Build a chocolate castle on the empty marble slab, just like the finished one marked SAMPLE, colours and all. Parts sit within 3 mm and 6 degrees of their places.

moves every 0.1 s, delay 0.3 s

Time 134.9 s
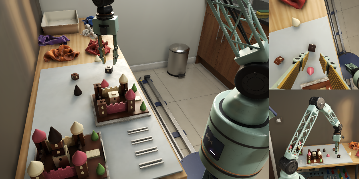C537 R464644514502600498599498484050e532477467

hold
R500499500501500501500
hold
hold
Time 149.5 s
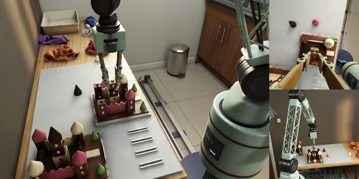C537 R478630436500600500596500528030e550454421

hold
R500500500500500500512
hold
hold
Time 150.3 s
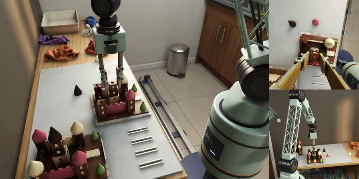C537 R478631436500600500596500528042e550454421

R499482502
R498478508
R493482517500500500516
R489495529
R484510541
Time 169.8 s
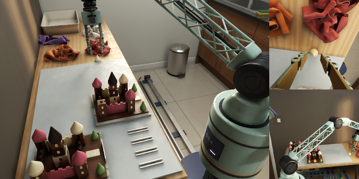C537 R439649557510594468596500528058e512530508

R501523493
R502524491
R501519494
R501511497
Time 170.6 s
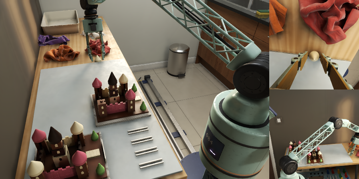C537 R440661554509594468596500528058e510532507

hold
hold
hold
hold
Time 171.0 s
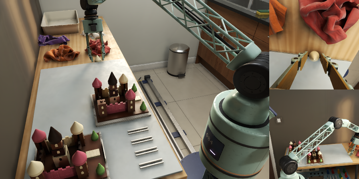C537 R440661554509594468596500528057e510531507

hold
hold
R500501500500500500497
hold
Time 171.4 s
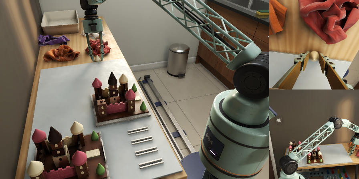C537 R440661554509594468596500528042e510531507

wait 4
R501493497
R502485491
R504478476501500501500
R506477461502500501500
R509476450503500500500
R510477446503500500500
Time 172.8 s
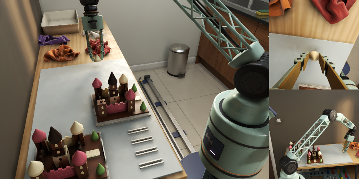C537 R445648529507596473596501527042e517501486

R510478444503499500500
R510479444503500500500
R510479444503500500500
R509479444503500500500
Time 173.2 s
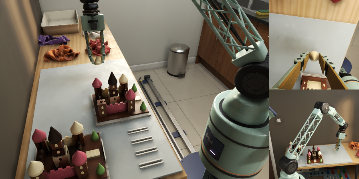C537 R450638504505598480596501528042e525482467

R510479444503500500500
R510479443503499500500
R510479443503499500500
R509479444503500500500
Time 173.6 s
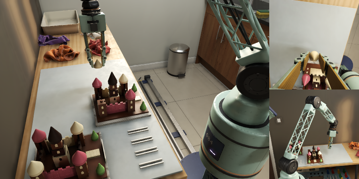C537 R455630480503599487596501527042e534468447

R510479444502500500500
R509480444502500500500
R510480444502500500500
R510481444501500500500
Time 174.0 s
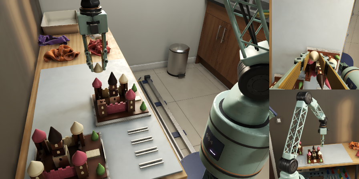C537 R460620455501600494596501528042e545458429

R509488448500500499500
R507498453500500499500
R505512465
R503524479
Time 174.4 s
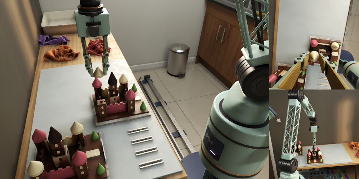C537 R465612430499600500596501528042e555451415

R500534491
R500537497498500500500
R500528500
R500518500
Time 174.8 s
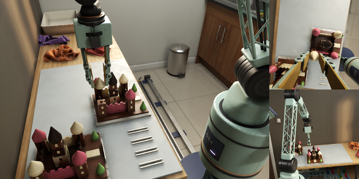C537 R467619417500600501596500527042e550453411

R499509500
R499506500
hold
hold
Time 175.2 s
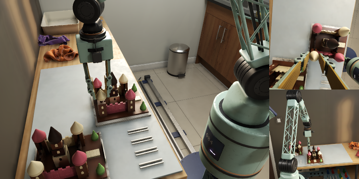C537 R467630417500600500596500527042e544457412

hold
R500500500
R500503500
R500505501
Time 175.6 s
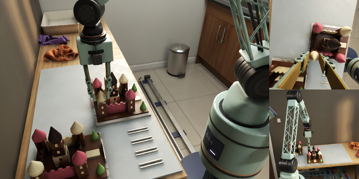C537 R467631417500600500596500528042e543457412

R500505501
R500505500
R500505500
R500506500
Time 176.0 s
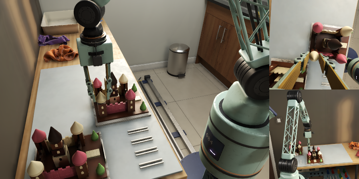C537 R467633417500600500596500528042e542457412

R501504500
hold
R500500500
hold
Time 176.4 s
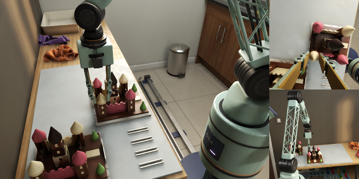C537 R467635417500600500596500528042e540458412

hold
R500500500500500500514
hold
hold
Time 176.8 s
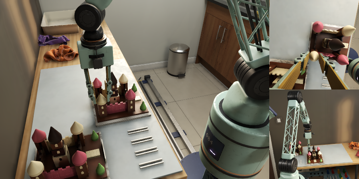C537 R467635417500600500596500528042e540458412

hold
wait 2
R500491500
R500479500
R501463500
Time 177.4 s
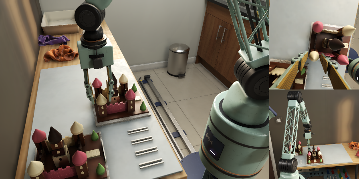C537 R467635417500600500596500528057e540458412

R500453500500500500540
R500446500500500499540
R499446500500500499540
R499450500500500499540
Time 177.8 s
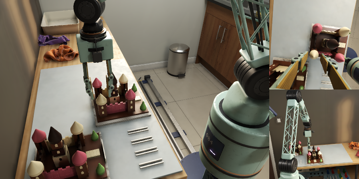C537 R467624417499600500596501528057e551453411

R500456500500500499534
R499468500
R500481500
R499492500
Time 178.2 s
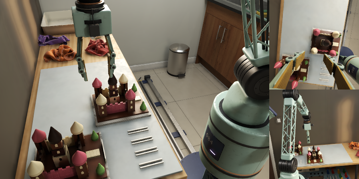C537 R467601417499600500596501527096e565447410

hold
hold
hold
hold
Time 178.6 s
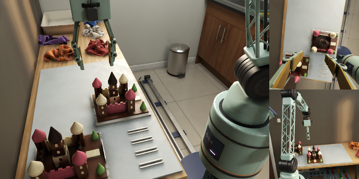C537 R467593417499600500596500527105e568447410

hold
hold
hold
hold
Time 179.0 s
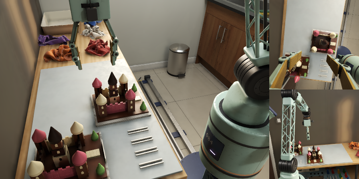C537 R467593417500600500596500527111e567447410

hold
hold
hold
hold
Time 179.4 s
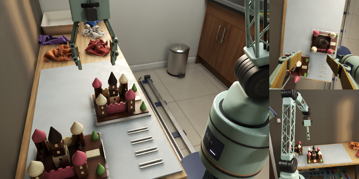C537 R467593417500600500596500527111e567447410

hold
hold
hold
hold
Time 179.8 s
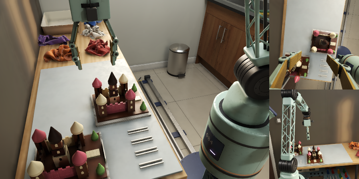C537 R467593417500600500596500527111e567447410

done
